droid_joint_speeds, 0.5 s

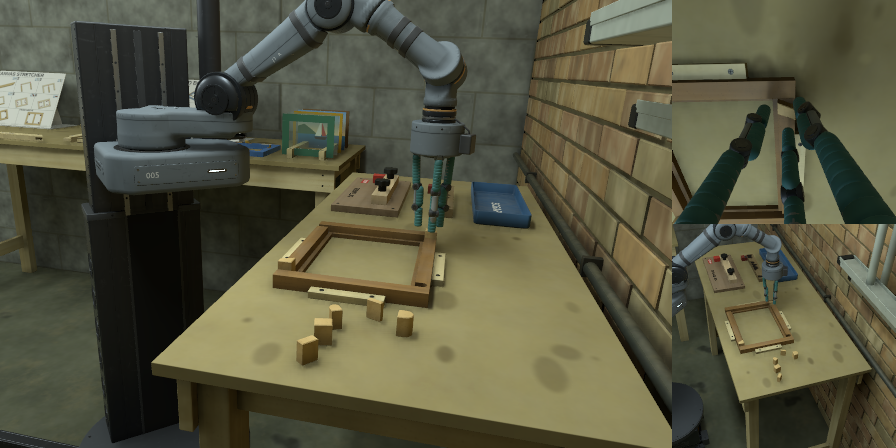R joints -64 20 44 80 -17 64 29, 446 448 918, 0 1 -100, 4 100 1, 34. Torso joints 759. Base. Camera 1198 -239 1208, -81 50 -29, 52 86 4

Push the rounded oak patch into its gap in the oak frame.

[0.07, 0.43, -0.55, 1.04, 0.52, -1.17, -0.50, 0.73, 0.000, 0.000, 0.000, 0.000]
